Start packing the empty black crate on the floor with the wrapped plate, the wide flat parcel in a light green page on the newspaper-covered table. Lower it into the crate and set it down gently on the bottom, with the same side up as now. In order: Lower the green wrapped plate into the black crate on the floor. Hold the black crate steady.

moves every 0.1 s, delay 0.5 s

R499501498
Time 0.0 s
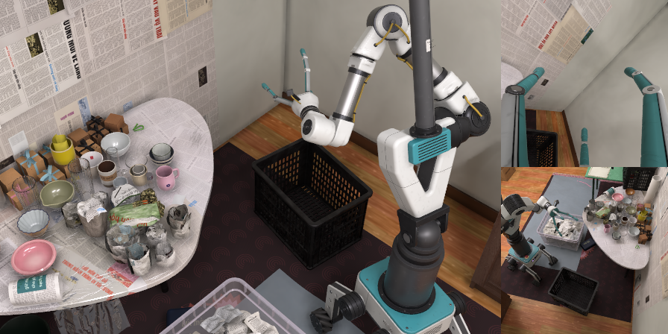C546 R530816660480507598596481521174t500404700i583548700m417548700e594754638

hold
R499501499499500501500
R499501499498500504500
R499502500496500507500
R498503500494500510500
R498505500492500513500
R497505501490500516500
R497506501488500519500
R497506502485501522500
R497507502483502525500e517510536
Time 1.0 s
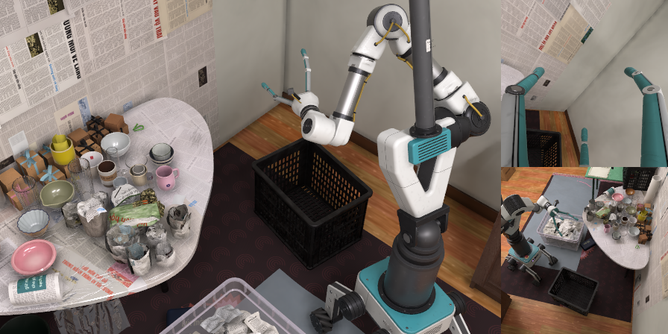C546 R530817660479510597597487522174t500404700i583548700m417548700e594754640

R497507504481504528500
R496506505480505531500
R497506506478507533500
R497506507477509535500
R498506509475511538500
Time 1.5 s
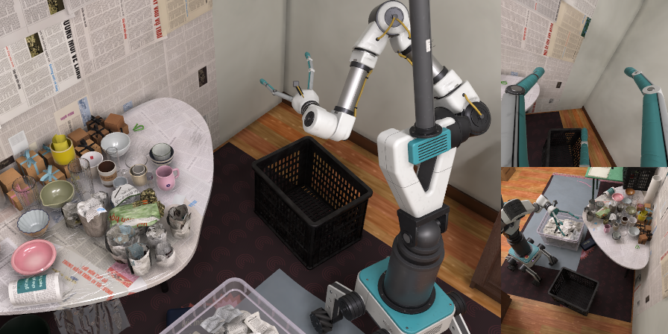C546 R529820661476521595596517521174t500404700i583548700m417548700e597757648

R498506512473513540500
R499505514471516542500
R500505517470518543500
R502505519469521544500
R504505522468524544500
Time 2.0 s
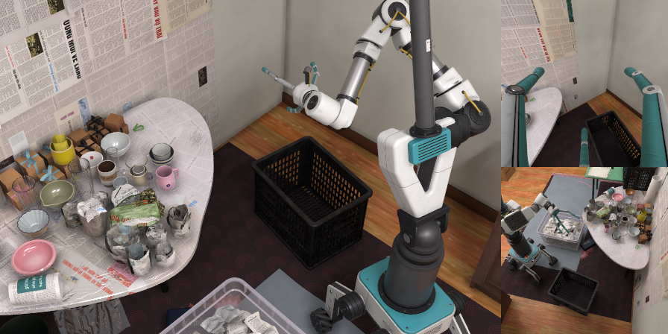C546 R528823663471538588578562499174t500404700i583548700m417548700e603764663

R505505525467527545500
R507505529466530545500e546544541
R510505533466532545500e550545538
R513506536466535545500e552545534
R517507538466537545500e555548531
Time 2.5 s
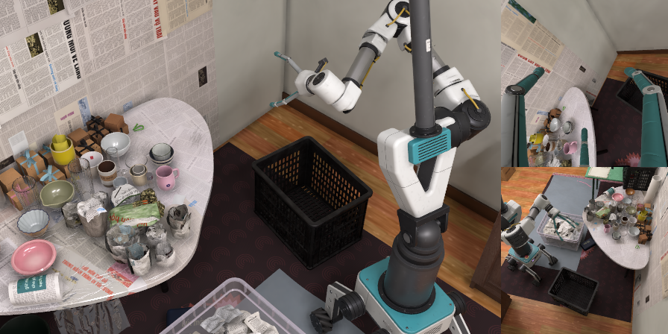C546 R527826670464555576526584452174t500404700i583548700m417548700e614776680

R520509541466539545500e557550527
R524510544466540544500e560551523
R527511546466542543500e562551518
R531512548467543542500e563550513
R535514548468544541500e564548508
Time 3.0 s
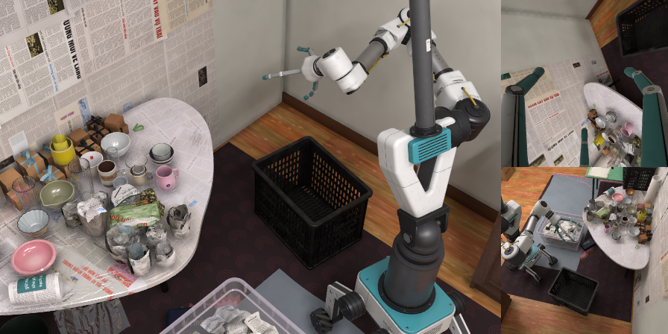C546 R531829682457564564452544424174t500404700i583548700m417548700e629794694

R539516549469544540500e565546503
R542517548470544539500e566544499
R546517547472544538500e565540494
R548517545474544537500e565537491
R551517544476544535500e564533487
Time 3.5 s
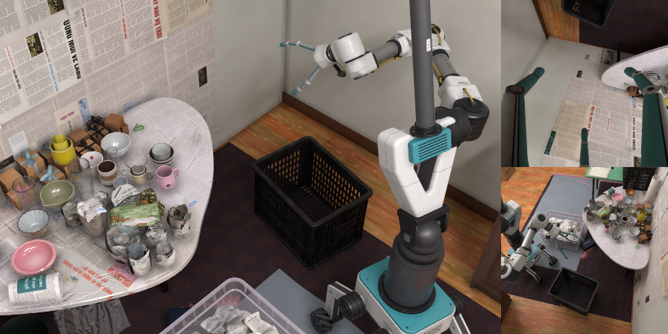C546 R542833701453567558412470463174t500404700i583548700m417548700e649813701

R553518542477543534500e563529484
R554517539479542533500e562525481
R555516536481541532500e560521479
R555514532484539530500e557517477
R555513529486537529500e555513475
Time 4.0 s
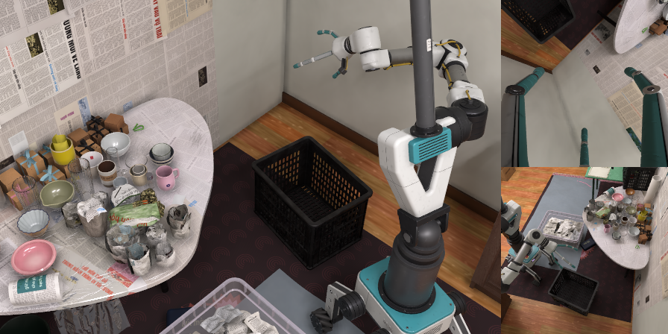C546 R560840721454566559440427534174t500404700i583548700m417548700e672829700

R553512526488535527500e552510474
R551510523489534526500e548506475
R549508521491532525500e547503474
R546506518492529523500e543500475
R543505515494527521500e540498476
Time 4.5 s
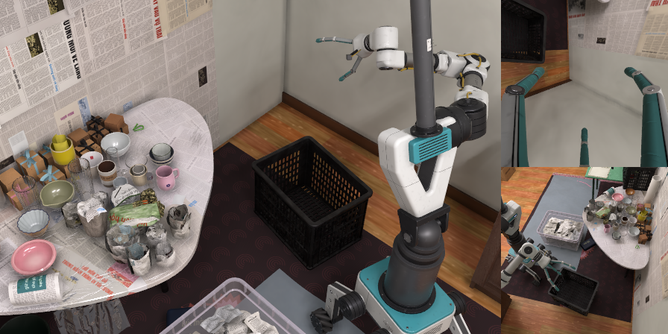C546 R583846737460564566504430571174t500404700i583548700m417548700e692837693

R540503512495524519500
R536503510496522518500
R533502509497520516500
R529501507498518514500
R525500506498515512500
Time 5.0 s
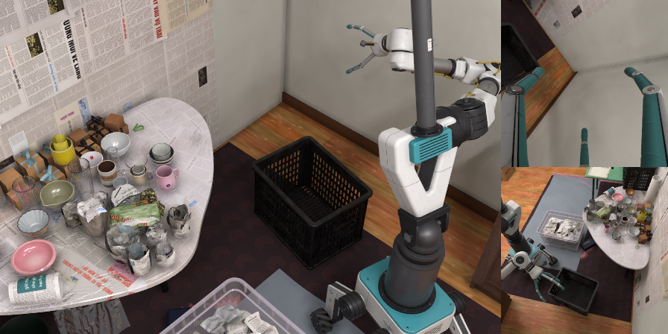C546 R603849747469562572556450566174t500404700i583548700m417548700e708839685

R521499504499513510500
R517499503499510508500
R513499502500508507500
R509500501500506505500
R506500500
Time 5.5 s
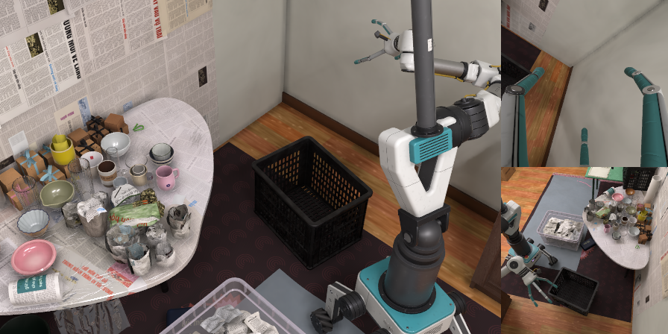C546 R617849751476559577582469549174t500404700i583548700m417548700e717838679

hold
R500500499
hold
hold
hold
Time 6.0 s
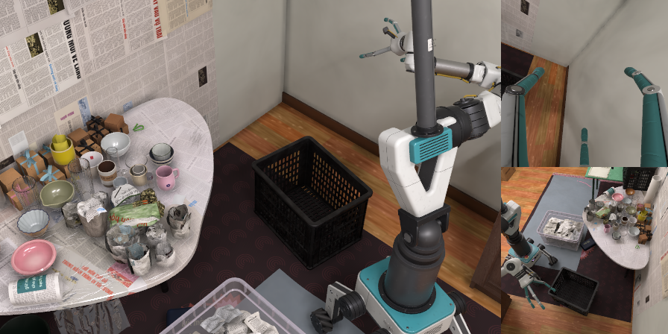C546 R623849753479558579589478540174t500404700i583548700m417548700e720837676

hold
R498500498
R497500498
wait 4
B500499504
B501498510
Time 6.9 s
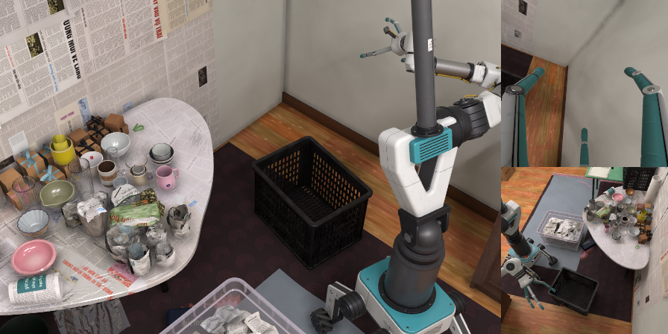C546 R623849753480558579589478539174t500404700i583548700m417548700e720837676

B502497518
R499501499 B504496526
B504495533
B505493540
B506492547
B507491554
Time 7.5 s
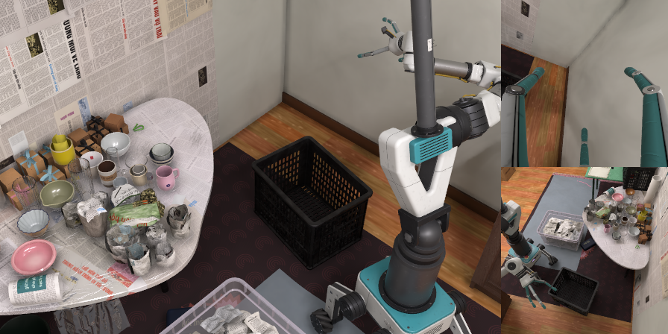C546 R619849753478558579588478541174t500404700i583548700m417548700e717837679

B508491560
B508490566
B509489571
B510488575
B511487579
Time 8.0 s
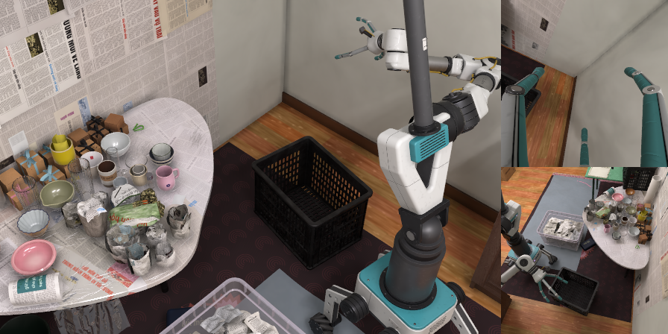C546 R591849754466558574581478554174t500404700i583548700m417548700e699837695

B511487582
B511487585
B511487587
B511486589
B511486590
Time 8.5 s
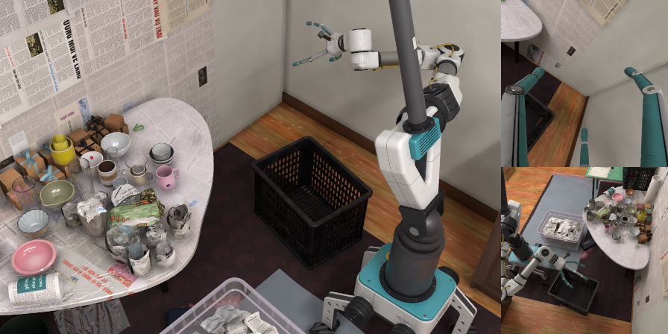C546 R544849744449558563565478573174t500404700i583548700m417548700e663837715

B512486590
B512486588
B512486586
B511487584
B511487583
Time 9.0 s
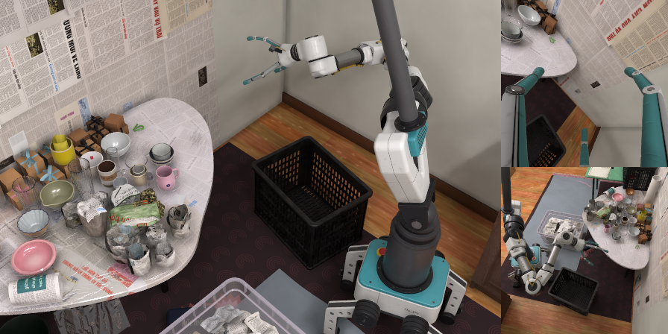C546 R492849717432558545539478589174t500404700i583548700m417548700e615838727

B510487580
B509488575
B509489570
B508490565
B508491560
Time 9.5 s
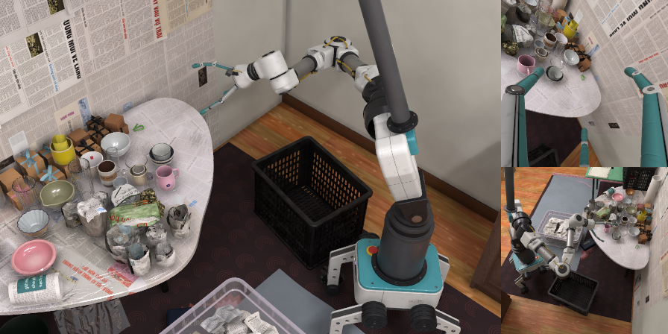C546 R451849677421558522510478597174t500404700i583548700m417548700e566838723

B507492554
B506492547
B505494542
B505495535
B504496526
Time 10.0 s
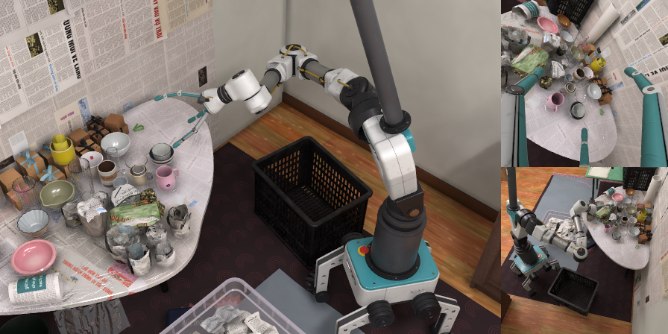C546 R429849636418558502486478597174t500404700i583548700m417548700e529837709

B502497517
B500498509
hold
hold
hold
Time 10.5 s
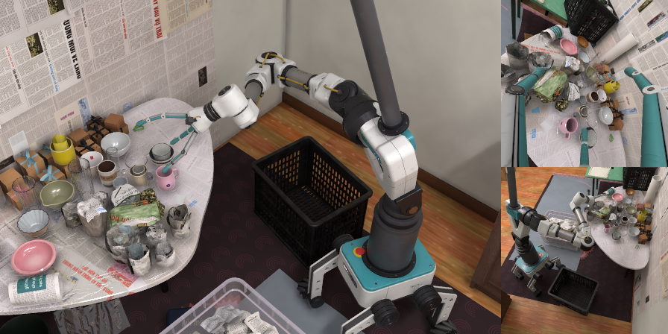C546 R422849611419558491473478594174t500404700i583548700m417548700e511837698

hold
R495503496500501497500
R491506494499501493500
R484510489498502488500
R479515486498503484500
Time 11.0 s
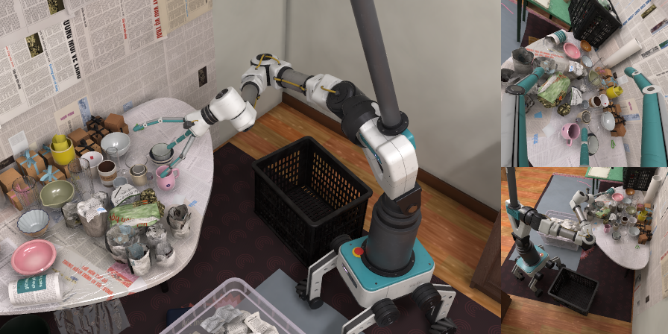C546 R421849609419558489472478593174t500404700i583548700m417548700e509837697

R475522483498504481500
R473531482498504479500
R474541482498504479500
R476546484498504481500e481510470
R480544486498504484500e486508476
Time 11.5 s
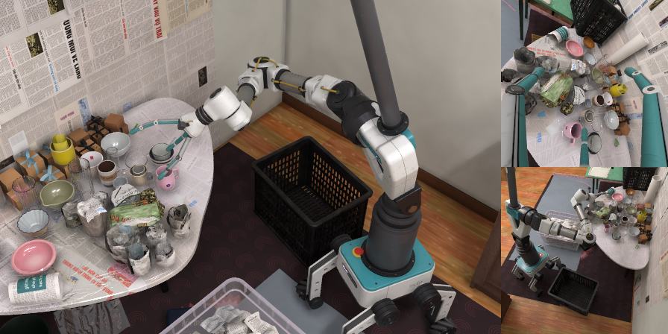C546 R418851607425565490471482594174t500404700i583548700m417548700e504839691

R484537490498503488500
R490524493
hold
R498505498500500499500
hold
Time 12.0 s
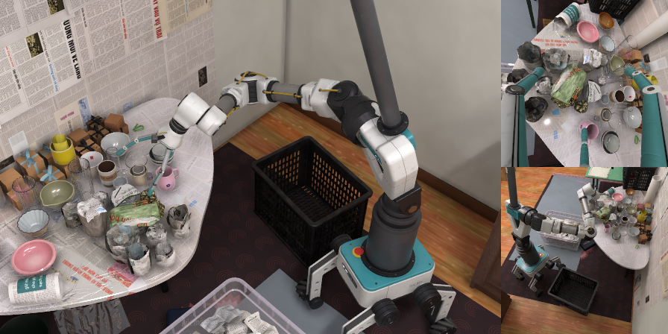C546 R409868600446583492473492596174t500404700i583548700m417548700e494844676

hold
hold
hold
R499502499
R498502499
hold
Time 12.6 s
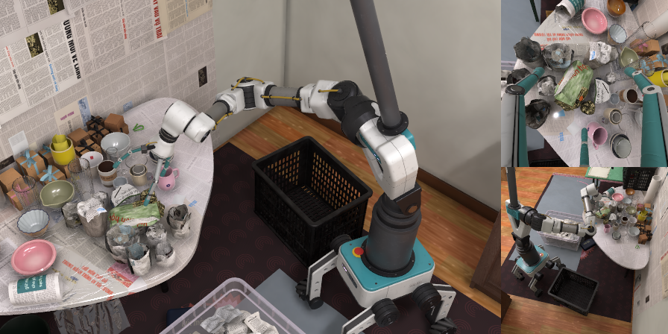C546 R407873599451587491474495596174t500404700i583548700m417548700e492845673

R498502499
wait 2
R496505499501500497500
R493509498501500493500
R488515497502500487500t500505501i494496502m506496502
R485520496503501483500t500502500i498499500m502499500
R482523496504500480500t500503501i496498501m504498501
R482526496504500478500t500506502i493496502m507496502
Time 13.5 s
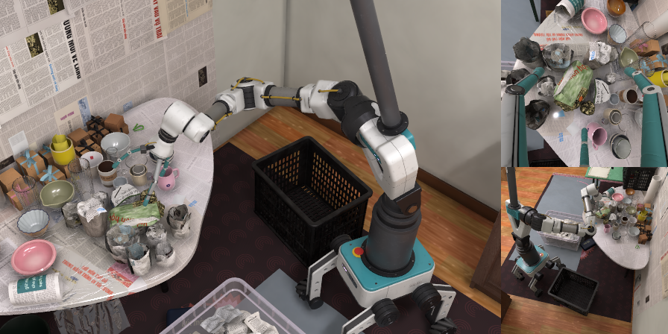C546 R406874599451587491474495596174t500404700i583548700m417548700e492845673

R482529496504500478500t500501500i499500500m501500500
R482531496504501479500t500503500i496498501m504498501
R484536496503500482500t500496498i505503498m495503498
R486540497503500484500t500502500i497498500m503498500
R491542498502500489500t500499499i502501498m498501498
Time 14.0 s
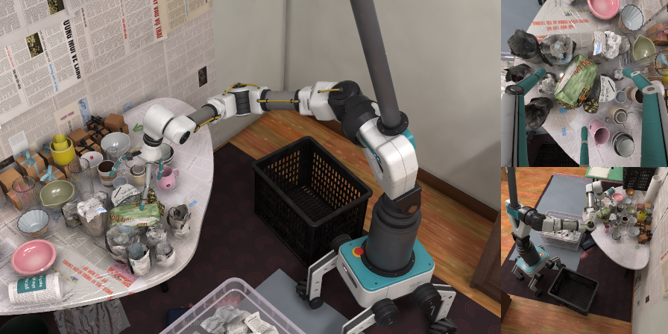C546 R402882598472596495473497596167t500409701i578545701m422545701e485844660

R494541499t500502500i499499500m501499500
R497538499501501498500t500507501i493496502m507496502e501508492
R498536500t500499500i501500500m499500500
R499534500t500503501i496497501m504497501
R500529499t500498499i504502498m496502498
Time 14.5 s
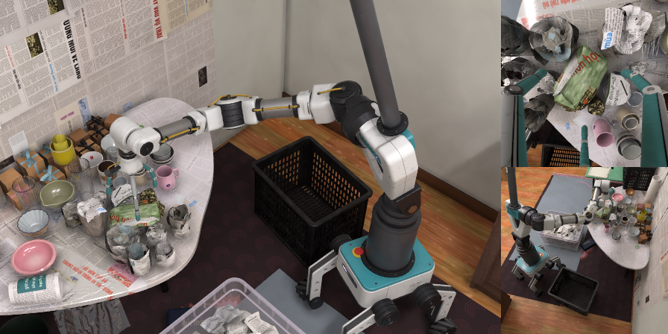C546 R398896597498600499473500596163t500410700i575544701m425544701e479840639

R500520499t500503500i498499500m502499500
Rt500507501i492496502m508496502
Rt500498499i502502499m498502499
Rt500499499i503502498m497502498
Rt500503499i500500498m500500498
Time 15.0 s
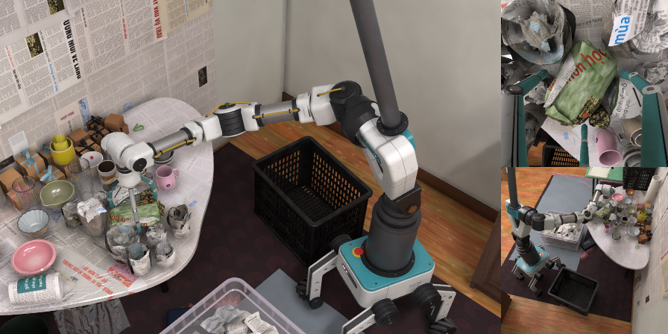C546 R397910597500600500474500597157t500414701i573542701m427542701e480844636

Rt500511500i492495499m508495499
Rt500511500i491494500m509494500
Rt500511500i491494500m509495500
Rt500498500i490494500m510494500
Ri501500500m510495500
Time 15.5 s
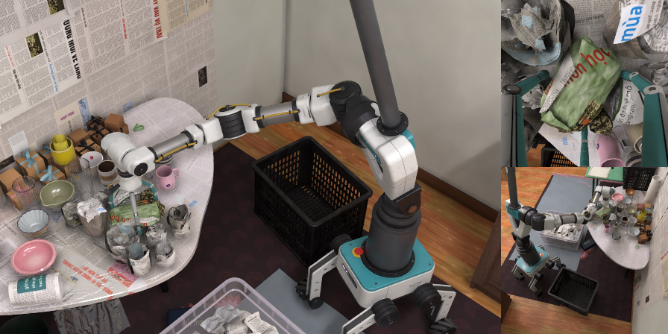C546 R397912597500600500474500597155t500416700i573542700m427542700e480845636

Rt500505500i498498500m501499500
Rt500515501i495496501m500499501
Rt500516501i490494501m501497501
R499500500t500511501i491492501m505493501
R499492499t500509501i492490502m507492501
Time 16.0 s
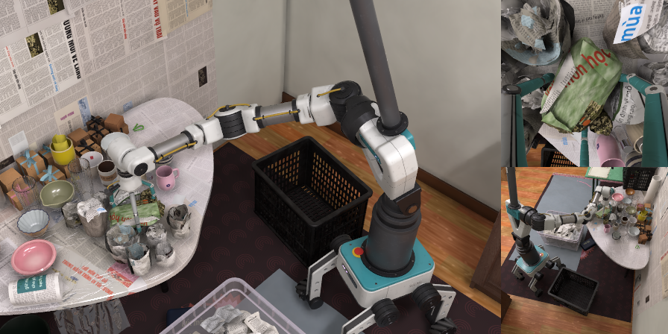C546 R397912597500600500474500597131t500422700i562536699m442534700e480845636

R500482499i493489501
R500470499i494489501m506493501
R500461500
R499453499
R501447499i495493501m504493500e494474503
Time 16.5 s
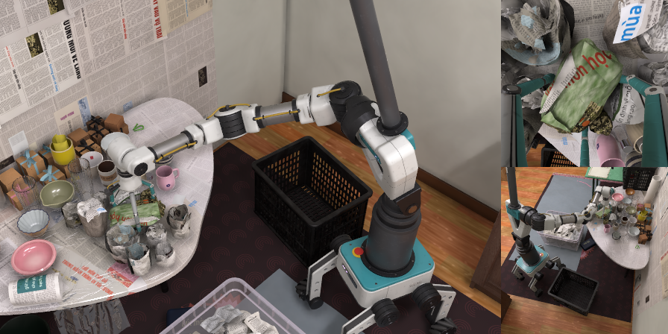C546 R397912597500600500474500597129t500427700i560538700m440535700e480845636

R508444500e496476510
R517445502e499479520
R533458504i495492501m503494501e505486541
R547474507e511487559
R559488509e517484570
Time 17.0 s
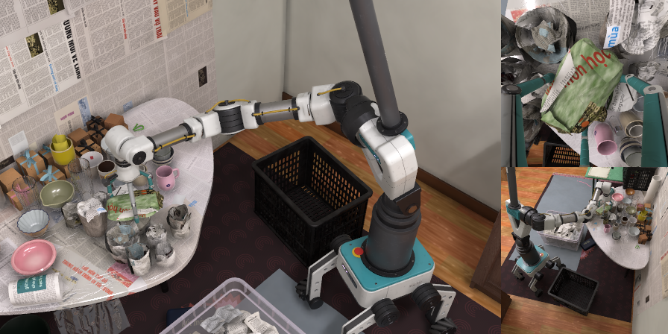C546 R397896597500600500474500596127t500427700i560535700m441534700e478839637

R565495510e521480570
R568498510i496492501m502493500e524483563
R568499509e525490555
R566500509e525495547
R562499508
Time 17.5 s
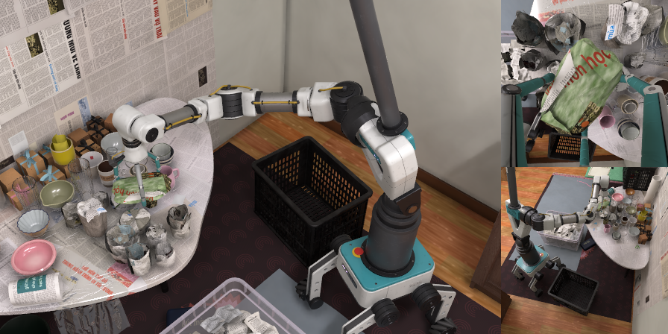C546 R410880599498600501474499596127t500427700i560535700m441534700e480833653

R554499507
R545499506
R529500503
hold
hold
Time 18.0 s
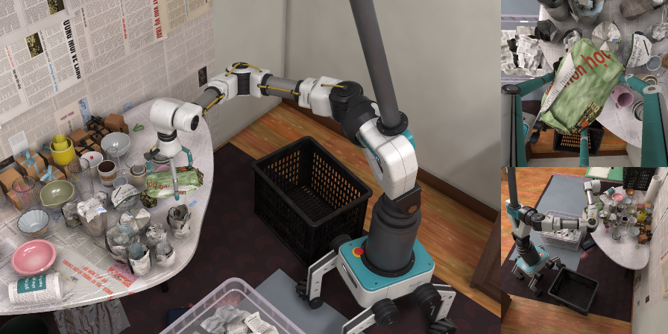C546 R437879604499600501474499596128t500426700i560534700m441533700e489829675

hold
R500501499500500499500
hold
B500501497
B499503486
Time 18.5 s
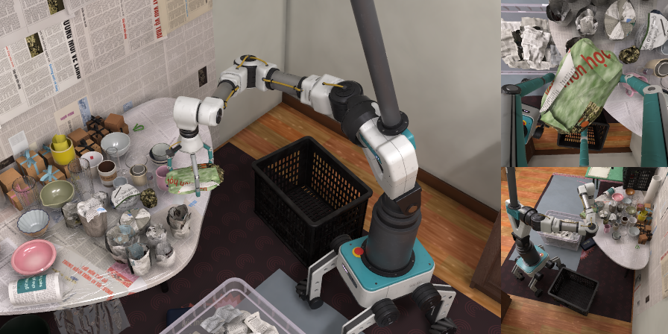C546 R449878606499600500474499596128t500426700i560534700m441533700e494828682

B497507470
B495511453
R500500499 B494514441
B493516432
B493517426
B493517424
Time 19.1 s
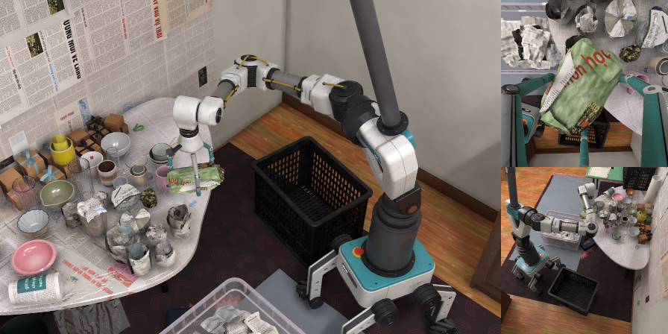C546 R450879610500600500476500597128t500426699i560534700m441533700e498828686

B494516428
B494515436
B495512447
B496509461
B498505477
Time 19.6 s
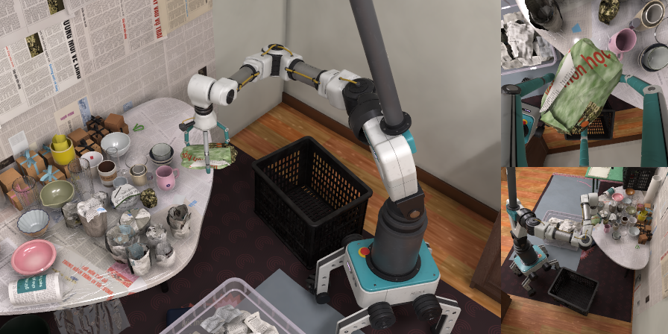C546 R463879642500600500499500600128t500426699i560534700m441533700e529828705

B499502489
B498500487
B496501474
B495503458
B494505444
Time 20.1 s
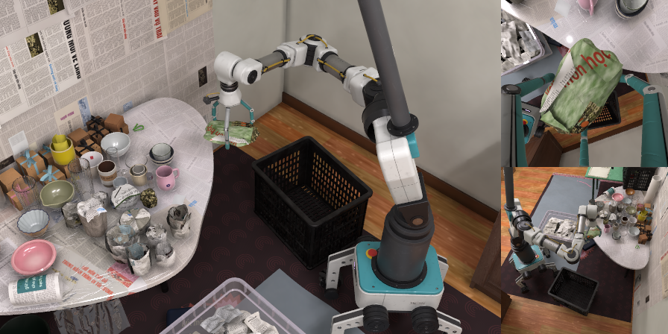C546 R480879665500600500518500598128t500426700i560534700m441533700e554828714

B492507433
B491507426
B491507424
B492507425
B491507429
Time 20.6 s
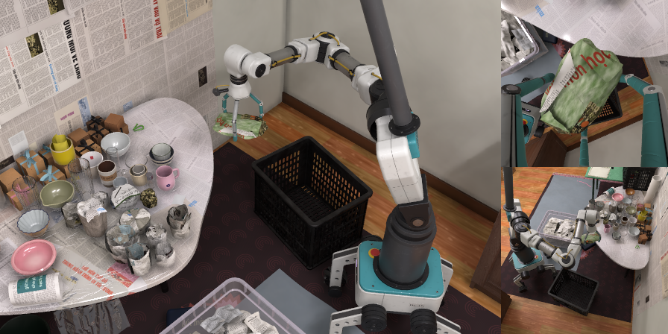C546 R491879678500600500527500596128t500426699i560534700m441533700e572828720

B492506436
B493504447
B496503460
B497501476
hold
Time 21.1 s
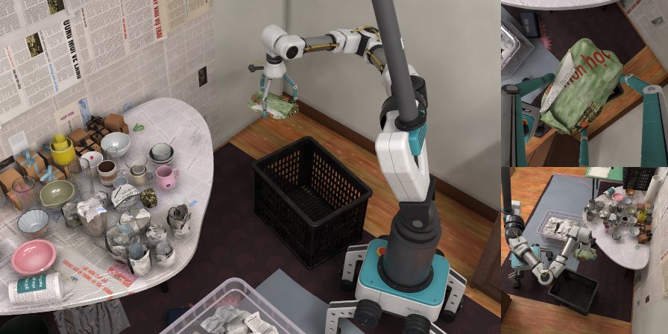C546 R525879706500600500551500586128t500426699i560534700m441533700e614828726

hold
hold
hold
hold
R503509498500501500500
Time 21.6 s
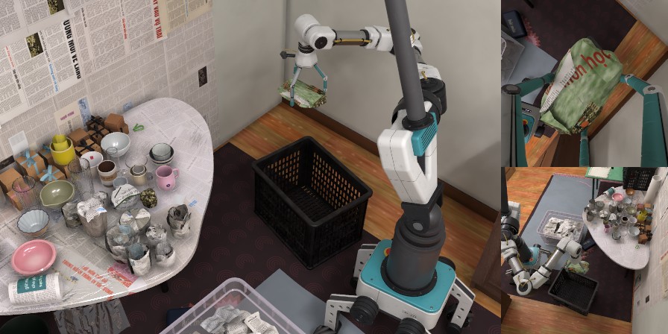C546 R547879718500600500563500578128t500426699i560534700m441533700e635828725

R505521497500502500500
R508539496500504500500
R510551494500506500500
R512561494500507500500
R513566493500508501500
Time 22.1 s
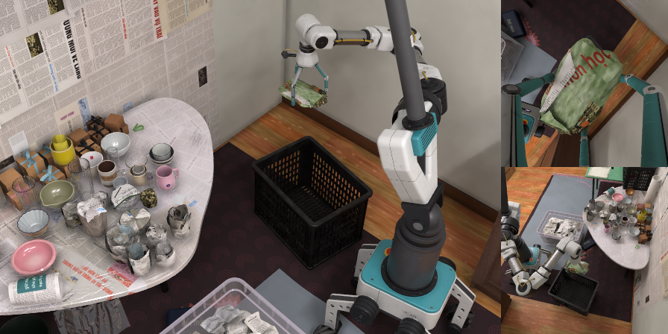C546 R547879718500600500563500578128t500426699i560534700m441533700e635828725

R513569493500508501500
R514570493500508501500e520517494
R514570493500508500500e517517494
R513570493501508500500e514517494
R512571493501507500500e510520494
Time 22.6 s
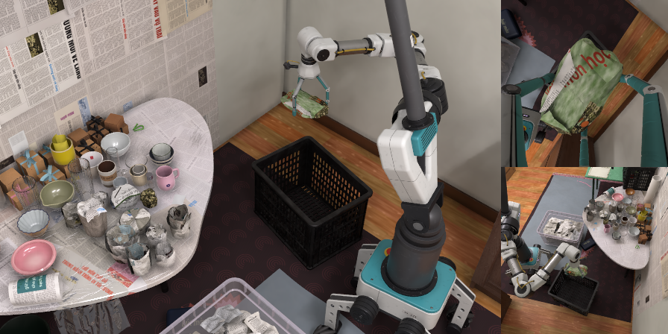C546 R550896716501600500568500573128t500426699i560534700m441533700e641835724

R511571494500506500500
R510571495500506501500
R509571495500505501500
R508571496501504501500
R507571496500503500500e495527490
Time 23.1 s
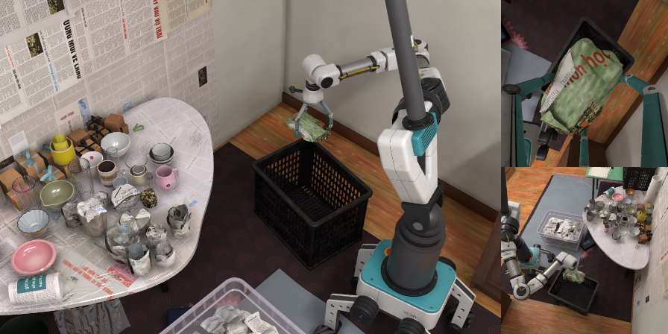C546 R556925714501600500576500565128t500426699i560534700m441533700e646843722

R505571497500503500500e491528489
R504571497e489528488
R503571498e487531485
R502571498e484533483
R501571499501500501500e482534481
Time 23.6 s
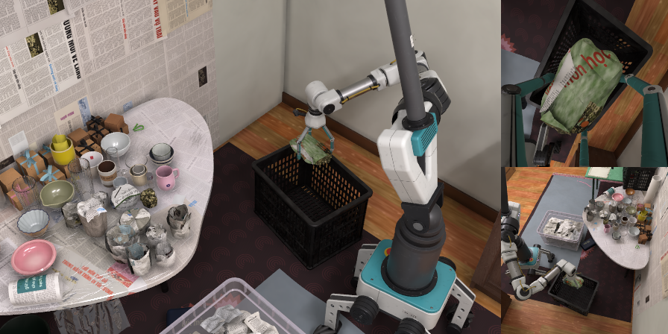C546 R559954713500600500581500559128t500426699i560534700m441533700e645854718

R500571499e479535479
R501572499e476536477
R500571499e473536474
R501570499e470537470
R501567499e467536466
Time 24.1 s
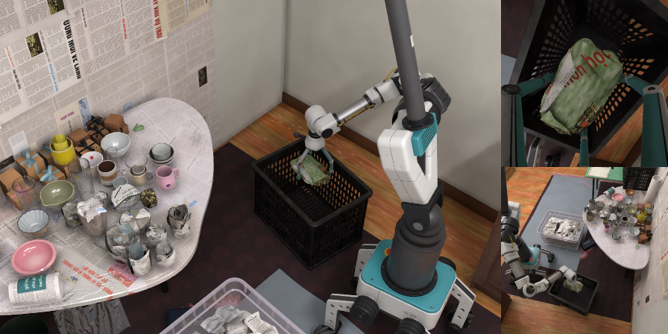C546 R560983712501600499582500557128t500426699i560534700m441533700e639866712

R501559499e468533466
R500548499e470528469
R501531498
R500515499
hold
